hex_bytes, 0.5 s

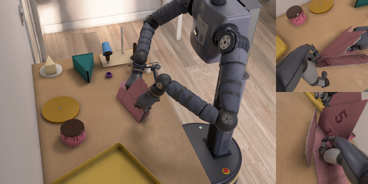R -14 1324 1433, -6 97 -23, -28 -24 -93, 0, tips 32 78 94, 29 110 121, 5 40 64, -10 37 59, -22 37 55. L 48 1232 1293, 21 90 38, 93 -30 20, 30, tips 16 -15 107, 16 -78 107, 6 -44 74, -10 -40 66, -22 -39 59. Base. Camera 2167, 0 66 75, 100 0 0

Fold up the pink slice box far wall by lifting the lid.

800800800800800800FFF8008008008008008008008008008008008008008008007207D468080979392EAE5800800800800800800800800800800800800800800800800800800
